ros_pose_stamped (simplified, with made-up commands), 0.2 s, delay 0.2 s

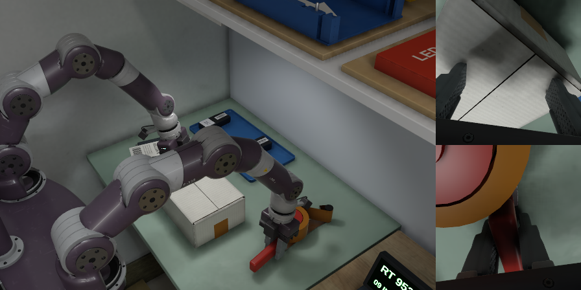R 507 -299 20, -16 -1 -99, 5 -100 0, 26. L 477 50 119, 9 -21 -97, 93 37 0, 94. Base. Camera -114 -816 1027, 51 60 -62, 74 -67 -4
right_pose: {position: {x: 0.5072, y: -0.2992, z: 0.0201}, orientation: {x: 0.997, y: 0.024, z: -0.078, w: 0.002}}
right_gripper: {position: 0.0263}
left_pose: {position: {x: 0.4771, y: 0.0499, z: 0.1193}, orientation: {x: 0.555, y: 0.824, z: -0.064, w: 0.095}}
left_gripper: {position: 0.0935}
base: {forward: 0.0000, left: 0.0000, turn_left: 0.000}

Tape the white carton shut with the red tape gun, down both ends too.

right_pose: {position: {x: 0.5028, y: -0.2992, z: 0.0888}, orientation: {x: 0.990, y: 0.140, z: -0.027, w: 0.011}}
right_gripper: {position: 0.0163}
left_pose: {position: {x: 0.4749, y: 0.0498, z: 0.1126}, orientation: {x: 0.556, y: 0.823, z: -0.066, w: 0.094}}
left_gripper: {position: 0.0940}
